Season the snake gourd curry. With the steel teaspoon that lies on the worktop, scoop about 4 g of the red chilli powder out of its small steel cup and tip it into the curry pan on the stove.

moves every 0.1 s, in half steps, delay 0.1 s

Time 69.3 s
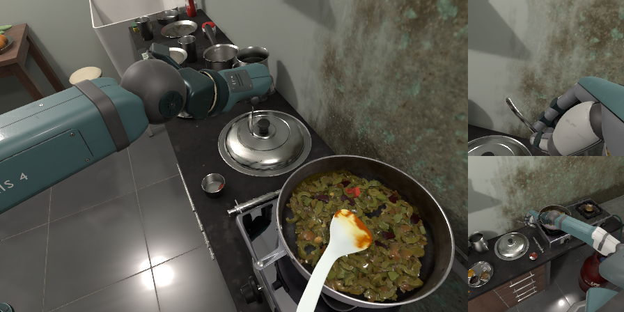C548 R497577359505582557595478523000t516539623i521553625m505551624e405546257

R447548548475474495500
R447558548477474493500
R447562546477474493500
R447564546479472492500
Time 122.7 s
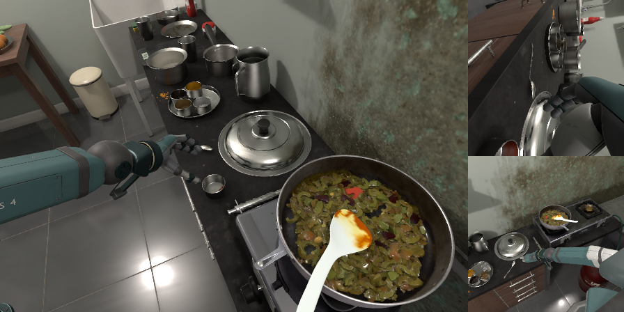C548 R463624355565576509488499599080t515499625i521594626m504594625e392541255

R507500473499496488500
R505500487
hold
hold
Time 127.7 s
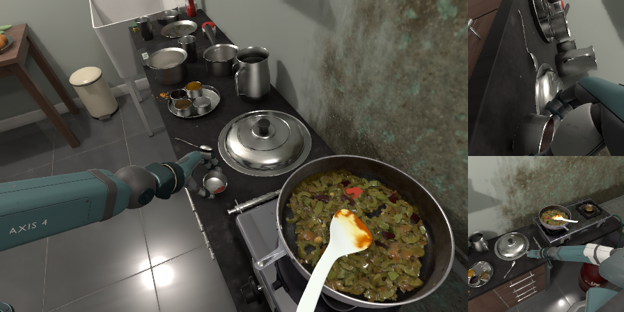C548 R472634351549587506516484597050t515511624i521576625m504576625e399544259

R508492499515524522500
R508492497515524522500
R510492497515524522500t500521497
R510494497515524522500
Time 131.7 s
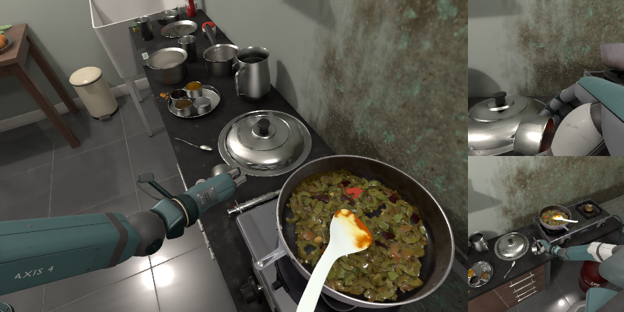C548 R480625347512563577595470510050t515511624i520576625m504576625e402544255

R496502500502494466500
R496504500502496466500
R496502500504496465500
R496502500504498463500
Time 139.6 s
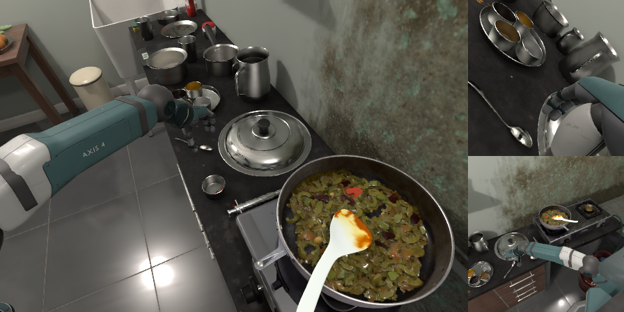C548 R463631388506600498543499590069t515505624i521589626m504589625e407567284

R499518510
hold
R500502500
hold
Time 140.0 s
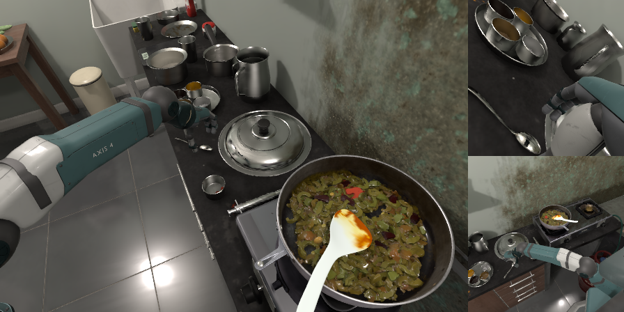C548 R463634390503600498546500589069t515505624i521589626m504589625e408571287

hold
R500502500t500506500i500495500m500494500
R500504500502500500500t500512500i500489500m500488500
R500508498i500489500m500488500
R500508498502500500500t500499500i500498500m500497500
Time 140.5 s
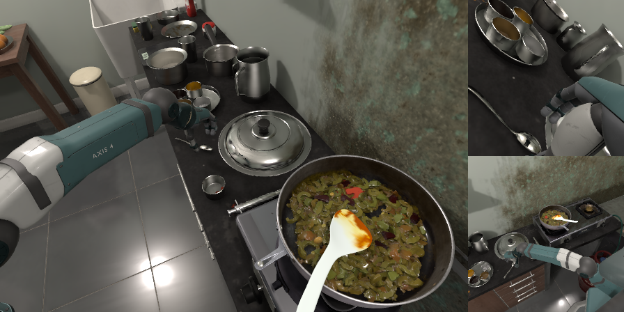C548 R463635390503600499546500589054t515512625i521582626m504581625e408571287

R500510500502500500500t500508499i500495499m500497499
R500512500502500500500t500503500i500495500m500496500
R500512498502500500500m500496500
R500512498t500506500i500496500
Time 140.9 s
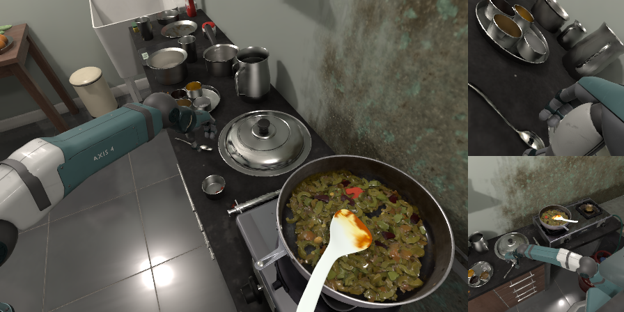C548 R463637390504600500546498589042t515518624i521575625m504575625e408570287

R500514500502500500500t501520496i500488498m500494499
R500516500t500505499i500497499m500498499
R500514500t500495500i500504500m500501500
R500510500
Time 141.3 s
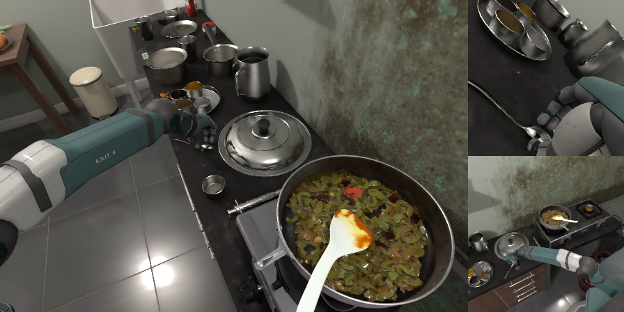C548 R463641390504600501546497589030t515526623i521570624m504572624e408571287

Rt500493501
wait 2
Rt500505500i500496500m500496500
Rt500505500
Rm500496500
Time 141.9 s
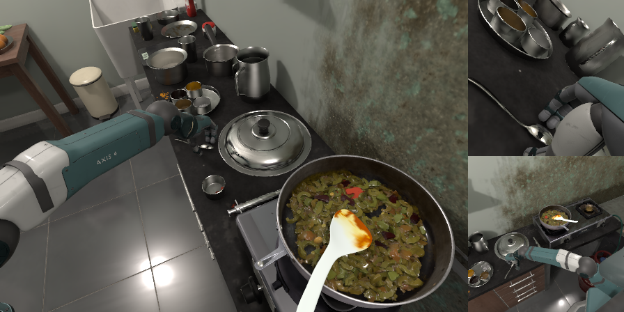C548 R463641390504600501546497589039t515520624i521574625m504574625e408571287

Rt500503500i500496500m500496500
Rt500503500m500496500
Rt500503500i500497500m500496500
Rt500503500i500497500m500496500
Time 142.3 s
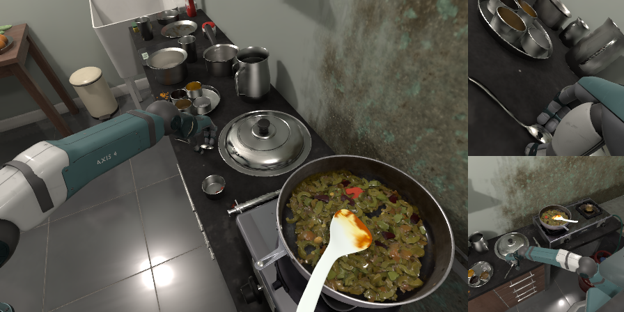C548 R463641390504600501546497589027t515526624i521568625m504567625e408571287

Rt500503500i500497500m500496500
Rt500504500i500497500m500496500
Rt500498500i500497500m500496500
Ri500496500m500495500
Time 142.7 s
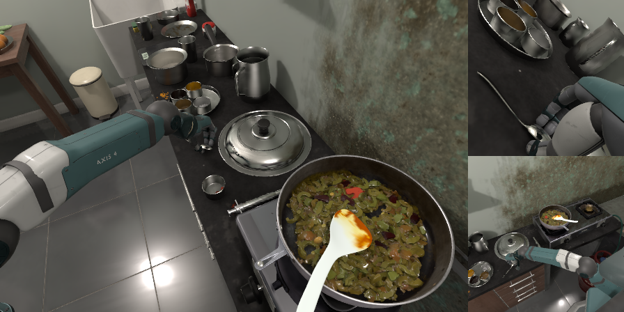C548 R463641390504600501546497589020t516529624i521565625m504563625e408571287

Rm500495500
Ri501496500m500495500
Ri501496500m500495500
Ri500496500m500495500
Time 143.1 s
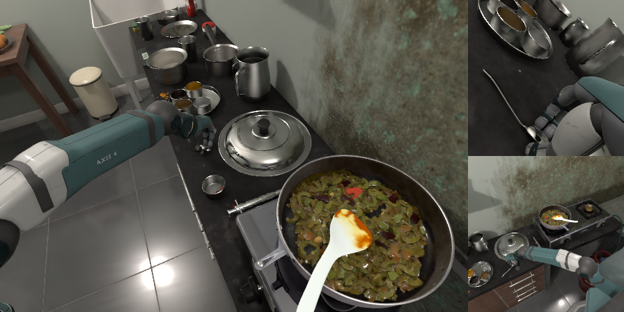C548 R463641390504600501546497589018t515525624i521560625m504557625e408571287

Ri500496500m500495500
Ri500496500m500495500
Ri500496500
Ri500495500
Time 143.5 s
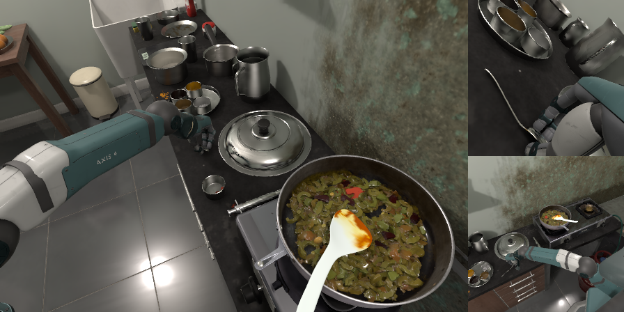C548 R463641390504600501546497589013t515526624i521556625m504551626e408571287

Ri500495500
Rt500506499i500498499m500499499
Rt500507499i499499499
hold
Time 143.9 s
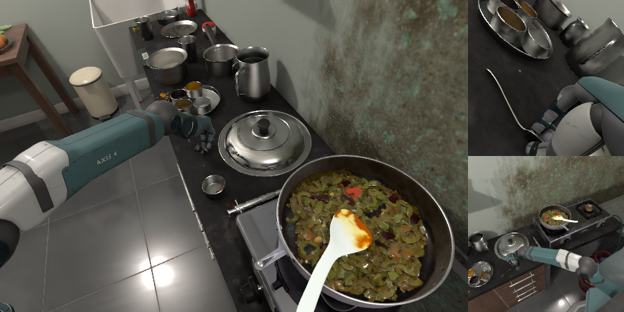C548 R463641390504600501546497589007t515528624i521551625m504550625e408571287

hold
Rt500503501i500499501m500501501
hold
Rt500504501
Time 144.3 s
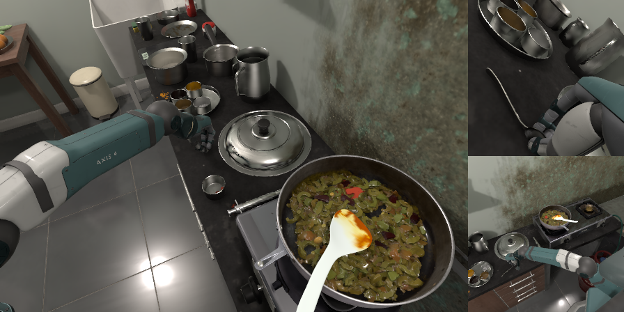C548 R463641390504600501546497589003t516533624i521552626m504550625e408571287

Rt500501500i500497499
Rt500504499i500495498m500498499
hold
Rt500505499m500497499
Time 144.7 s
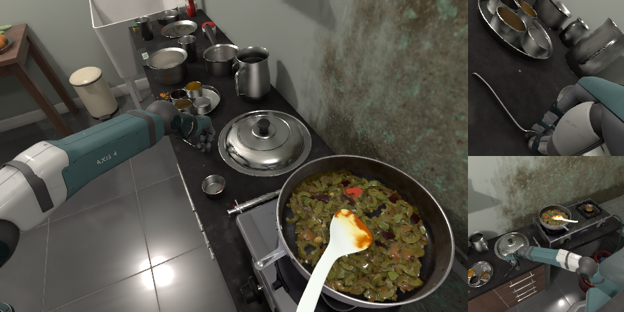C548 R463641390504600501546497589000t515534624i521549625m504550625e408571287

hold
hold
hold
R500500496496500502500
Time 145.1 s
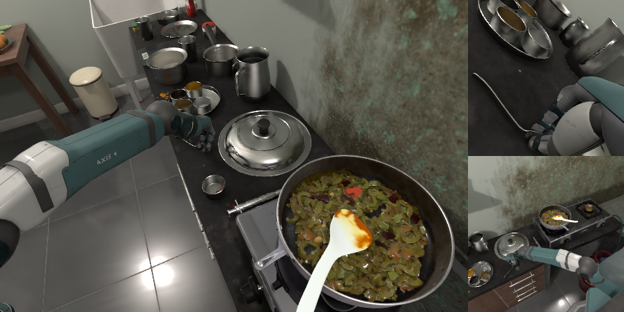C548 R463641390504600501546497589000t515535624i521550625m504549625e408571287

R497498494492500503500
R495498494489498505500
R493498495487498506500
R493500493485498508500
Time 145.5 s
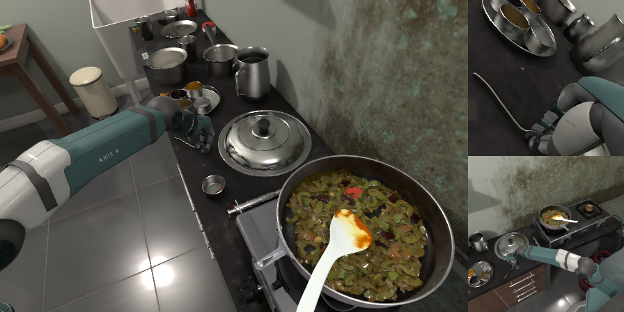C548 R462641389501600495545504589000t515535624i521550625m504549625e408572288

R493498493485498508500
R493498491485498508500
R493498491485498508500
R495500493489498505500
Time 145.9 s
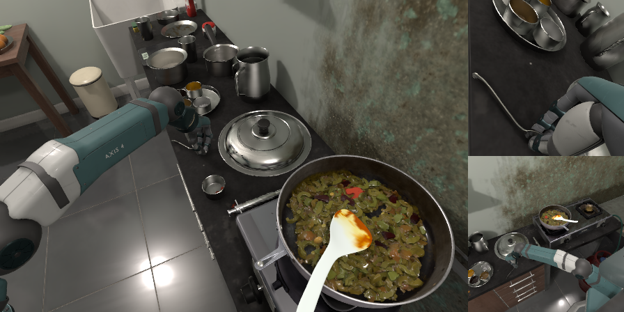C548 R461641386496599484544517588000t515535624i521550625m504549625e410578291

R497500494493500505500
R498498496494500503500
hold
hold
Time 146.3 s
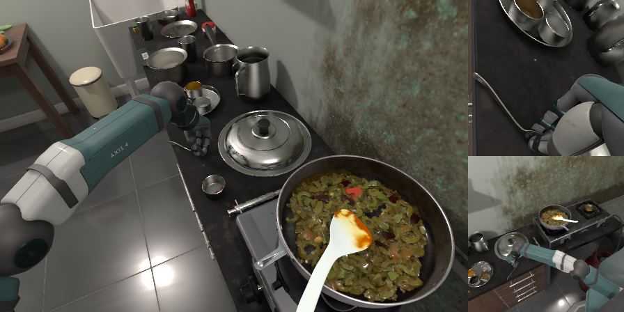C548 R460641385493597478542523588000t515535624i521550625m504549625e411583293

hold
Rt501503499i500498500m500499500
Rt500501500i500499500
Rt500499500i500501500m500501500
Rt500497500i500503500m500503500
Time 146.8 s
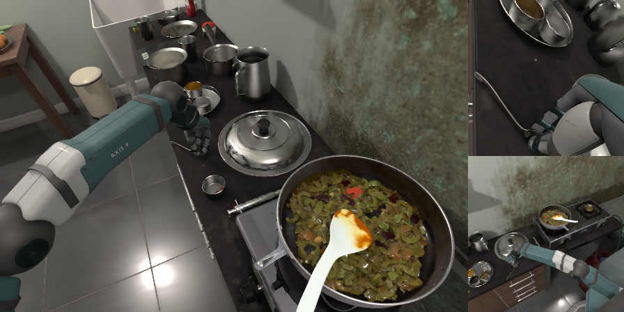C548 R460641385493597478542523588000t515535624i521550626m504549626e411583293

Rt500495500i500505500m500506500
Rt500484499i501521500m500522501
Rt500477500i500530500m500525501
Rt500484500i500523499m501518499
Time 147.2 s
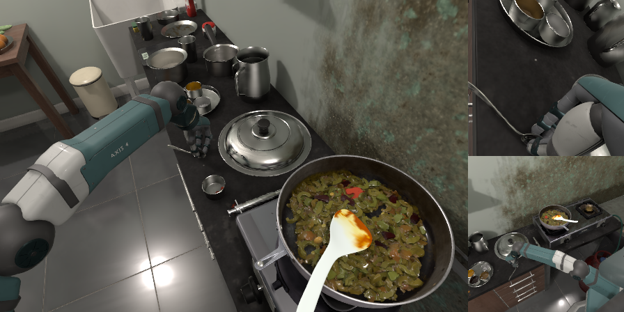C548 R460641385493597478542523588013t515528625i521555627m503557626e411582293

Rt500495500i500520498m501511499
Ri500514498m500507499
Ri500513499m500504500
Rt500501500
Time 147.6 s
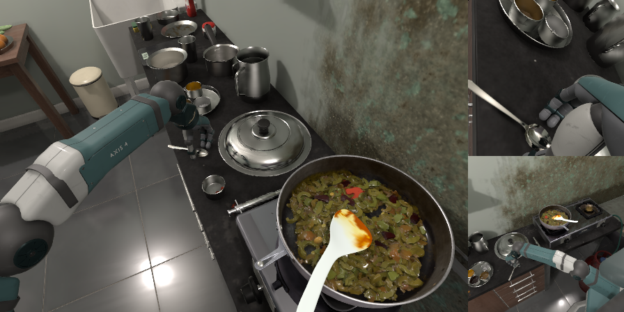C548 R460640385493597478542522588049t515514624i521579623m504578625e411582293

R500504500500500500500t500501500i500506501
R502506500504500500500
R502506500506502497500i500504501
R502504500511502495500i500503501m500499500
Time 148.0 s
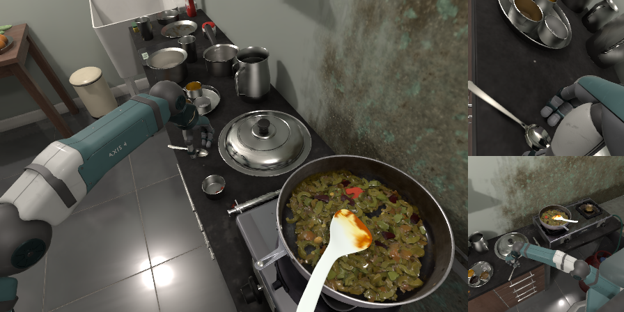C548 R460640386494598480543521588050t515515624i521581624m504579625e410581292

R502504502515502492500i500502502
R500504500515502492500
R502502502515502492500i500500501
R502502504515502492500i500499500
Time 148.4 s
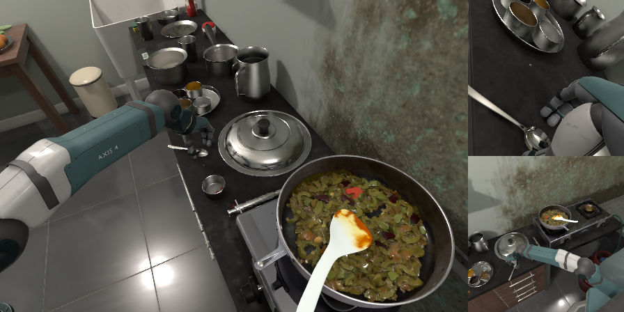C548 R460640386499600491545509589050t515515624i521583626m504578625e408571287

R502502504513502492500i500497500
Ri500496500
hold
R500498502500500500500
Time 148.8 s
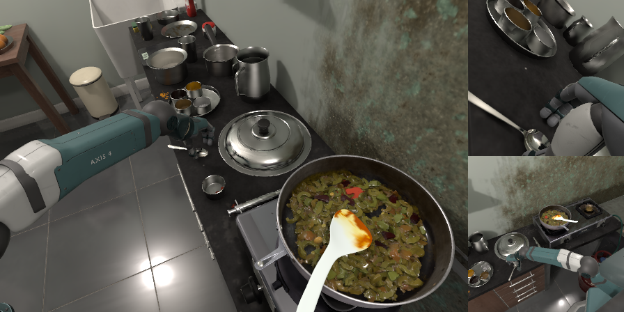C548 R461641387503600498546500589049t515515624i521580626m504578625e407569286

hold
hold
hold
hold
R496498496500498498500
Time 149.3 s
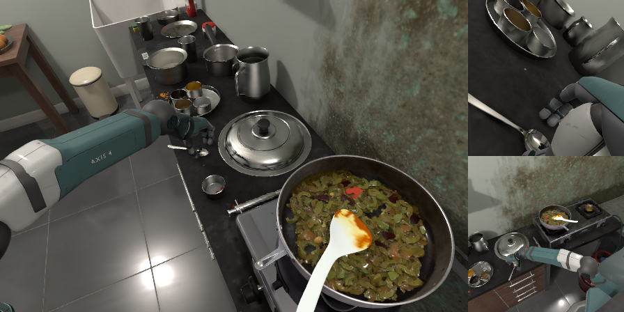C548 R461641388503600498546500589048t515515624i521579626m504578625e407569286

R489496493500496498500
R480496498500494498500
R472498505498492498500
R467500512498492498500
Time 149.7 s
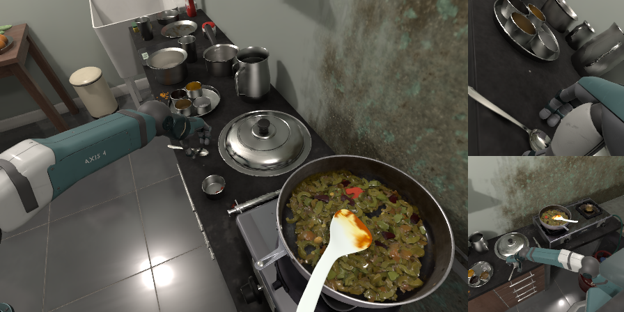C548 R457640387505600498542500591048t515515624i521579626m504578625e405567285

R466500516500494500500
R472502519500496500500
R480504520500496500500
R488504518
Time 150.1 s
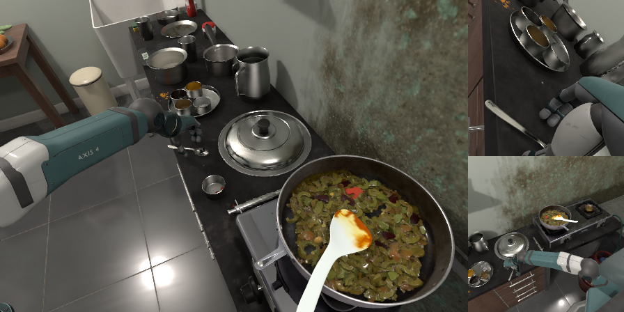C548 R452641391505600498539500592048t515515624i521579626m504578625e403567286

R491502513500498500500
hold
hold
R500498500
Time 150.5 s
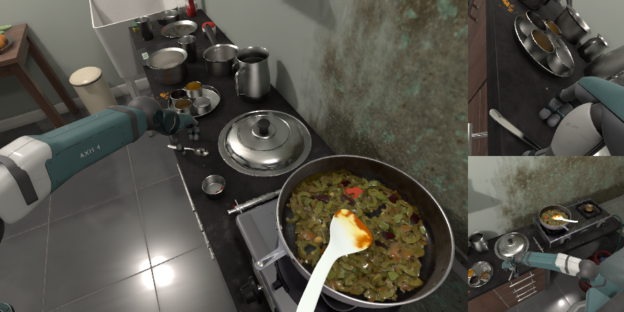C548 R451641393505600498537500593048t515515624i521579626m504578625e403569288

hold
Rt500505500i500494499m500495500
R502500502
R504500504t500505500i500494500m500495500
R507500505t500504500i500496500m500495500
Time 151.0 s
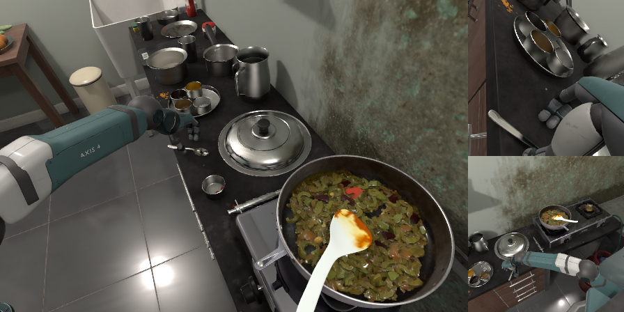C548 R451641394505600498538500593039t515520625i521573625m504573625e403570289

R507500505t500504500i500496500m500495500
R507500505t500504500i500495500m500495500
R504500504t500505500i500495500m500495500
Rt500505500i500495500m500495500
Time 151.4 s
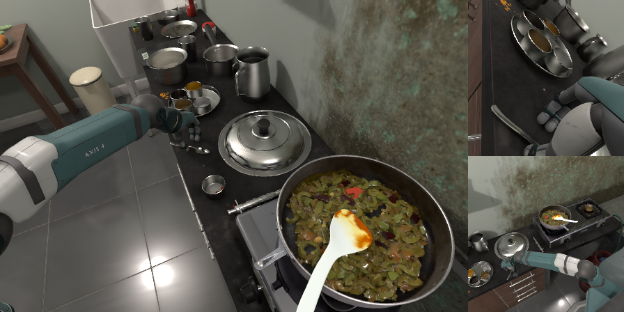C548 R452641395505600498538500593030t516523625i521568625m504568625e404571290

Rt500505500i500495500m500495500
R500500500t499505500i500495500m500495500
Rt499505500i500495500m500495500
Rt500505500i500495500m500495500
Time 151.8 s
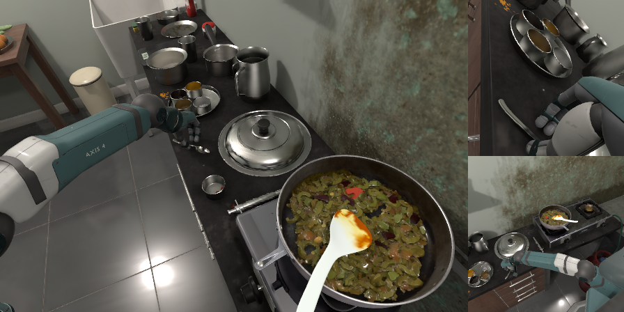C548 R452641395505600498538500593018t515529625i521562625m504562625e404572290

Rt500505500i500495500m500495500
Rt500505500i500495500m500495500
Rt500506500i500494500m500495500
Rt500506500i500494500m500495500
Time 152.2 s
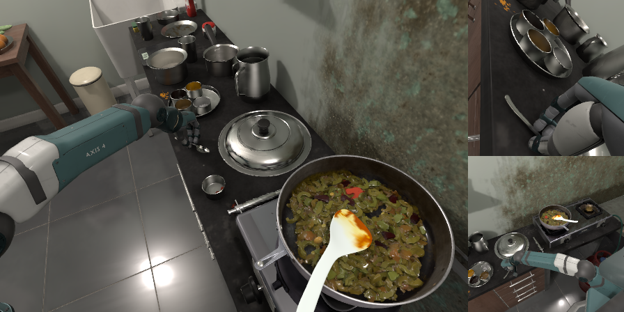C548 R452641395505600498538500593005t515535625i521556626m504555625e404572290

Rt500502499i500498499m500500499
Rt500503498i500498498
hold
hold
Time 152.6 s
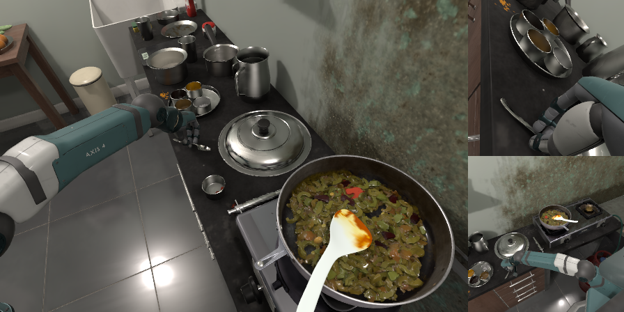C548 R452641395505600498538500593004t515536624i521555625m504555625e404572290

Rm500499500
hold
hold
hold
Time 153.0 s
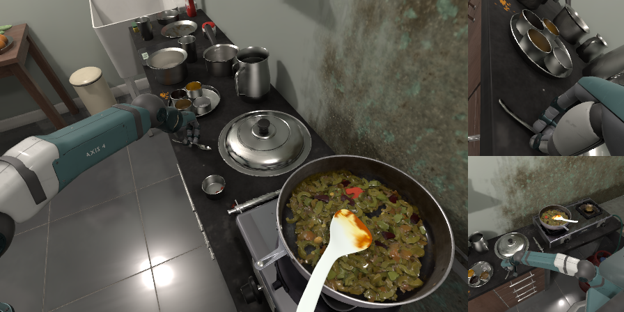C548 R452641395505600498538500593003t515537624i521555625m504555625e404572290

Rt501506499i500496499m500498499
Rt502512496i499492497m500496498
Rt502516494i499489496m500494497
hold
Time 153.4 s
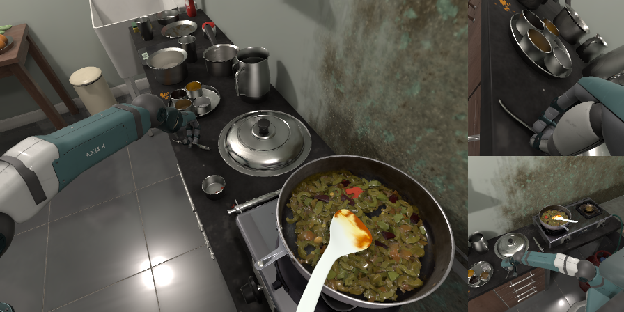C548 R452641395505600498538500593001t515539624i521554625m504554625e404572290

R500498500t501513495
hold
R500494500t501511496m501494497
R500492500
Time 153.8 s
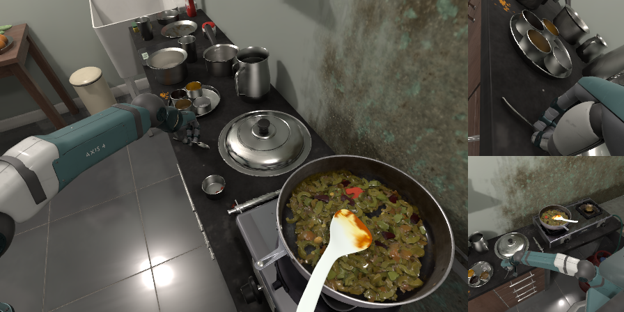C548 R452641395505600498538500593000t515541623i521554625m504553624e404572290

R500488500
R500486498
hold
hold
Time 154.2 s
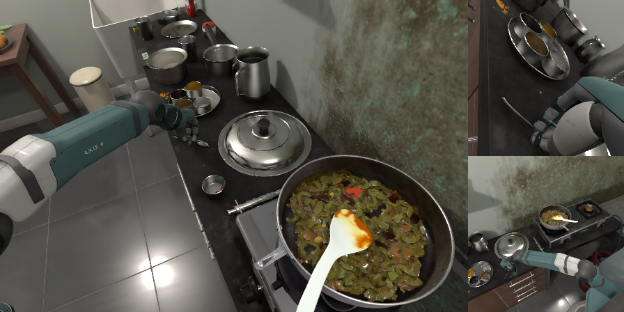C548 R452638395505600498538500593000t515540623i521553625m505553624e404571290

hold
R502492500502502500500
R502486498502504502500
R503480494504506504500
R505476491506510503500
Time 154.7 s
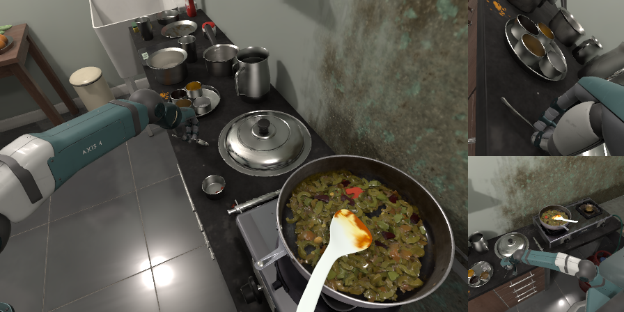C548 R452637395504600499539500592000t515540623i521553625m505553624e404570289

R508474485511516507500
R512472481515522510500
R516474478517526510500
R517474476519526512500
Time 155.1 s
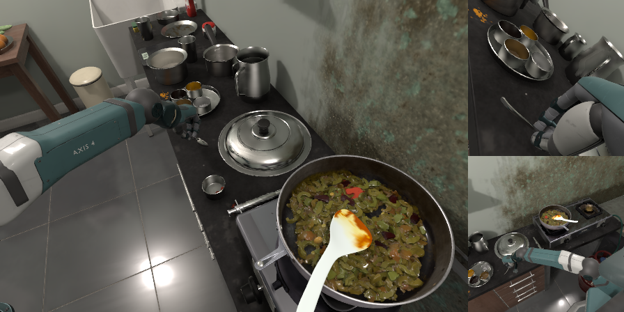C548 R454631392499600508551494586000t515540623i521553625m505553624e403563283

R519476474519526512500
R519474474519526510500
R517476472521522508500
R515480472523520505500
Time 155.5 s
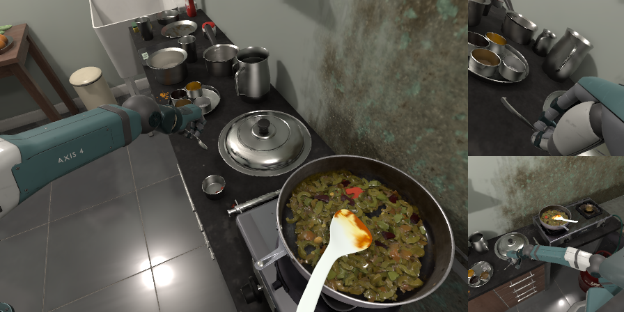C548 R458626388494598521566488574000t515540623i521553625m505553624e402558278

R511484473527518503500
R509486473530516499500
R507488471530514497500
R506490469532512494500
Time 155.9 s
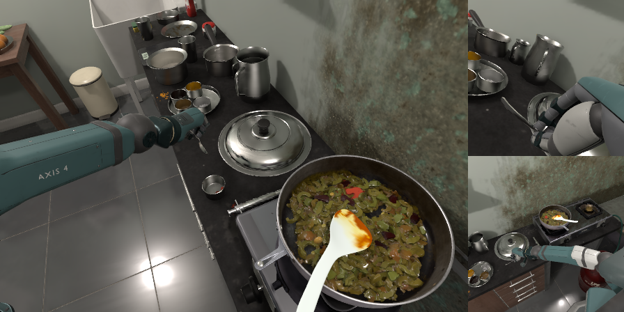C548 R460622382497590543576474560000t515540623i521553625m505553624e399550269

R504492469532510494500
R503490470532510494500
R502490468532510496500
R502492468534508496500t501510497m500494497
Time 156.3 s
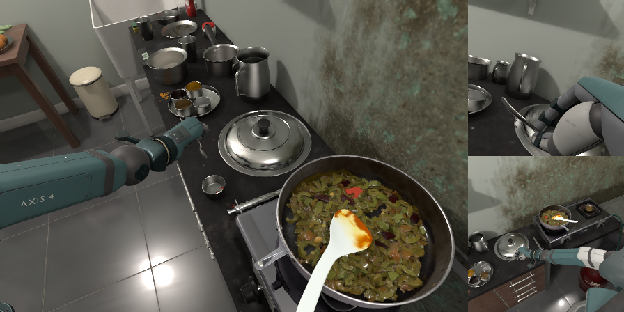C548 R461620377503579561578460548000t516540623i521553625m505553624e398547265

R502494468534508494500
R502494466534508494500
R502496466534506494500
R500496466534506494500
